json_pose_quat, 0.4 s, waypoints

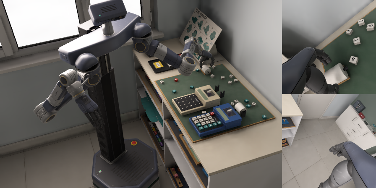R 276 -364 320, 1 0 -100, 100 1 1, 96, tips 15 -12 123, 21 106 124, 4 106 125, -13 107 122, -28 104 102. L 248 663 68, 0 0 -100, -49 -87 0, 59, tips 15 -10 124, 23 -84 125, 6 -84 126, -10 -40 66, -21 -39 60. Base. Camera 1314 -1035 1406, -56 55 -62, 73 68 -7
{"right": {"position": [0.276, -0.364, 0.320], "rotation": [0.002, 0.705, 0.709, 0.002], "gripper": 0.096, "thumb": [0.015, -0.012, 0.123], "index": [0.021, 0.106, 0.124], "middle": [0.004, 0.106, 0.125], "ring": [-0.013, 0.107, 0.122], "little": [-0.028, 0.104, 0.102]}, "left": {"position": [0.248, 0.663, 0.068], "rotation": [0.002, -0.968, 0.251, -0.001], "gripper": 0.059, "thumb": [0.015, -0.010, 0.124], "index": [0.023, -0.084, 0.125], "middle": [0.006, -0.084, 0.126], "ring": [-0.010, -0.040, 0.066], "little": [-0.021, -0.039, 0.060]}, "base": [0.000, 0.000, 0.000]}

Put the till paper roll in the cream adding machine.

{"left": {"position": [0.249, 0.662, 0.063], "rotation": [0.002, -0.968, 0.252, -0.001], "gripper": 0.058, "thumb": [0.015, -0.012, 0.124], "index": [0.023, -0.082, 0.125], "middle": [0.006, -0.082, 0.126], "ring": [-0.010, -0.040, 0.067], "little": [-0.021, -0.039, 0.059]}}
